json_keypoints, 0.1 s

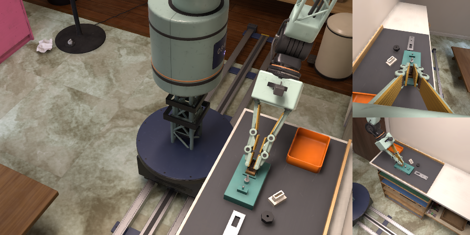R 423 -462 79, 0 -68 -74, -100 0 0, 12. Base. Camera 546 -1182 976, -31 62 -72, 90 44 -1
{"arm": {"points": [423.1, -380.5, 167.1, 439.0, -461.8, 78.7, 406.8, -461.6, 78.7]}, "base": [0.0, 0.0, 0.000]}

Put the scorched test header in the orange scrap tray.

{"arm": {"points": [423.1, -380.5, 169.5, 432.9, -461.7, 81.2, 412.9, -461.7, 81.1]}, "base": [0.0, 0.1, 0.000]}
